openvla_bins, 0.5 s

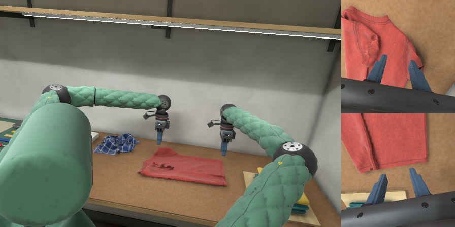R 273 197 1182, -9 97 21, 12 -20 97, 45. L -59 149 1239, -9 97 21, 10 -20 98, 45. Base. Camera 680, 7 -93 -35

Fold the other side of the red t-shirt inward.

135 121 177 153 131 125 105 135 126 164 153 131 126 104 128 128 128
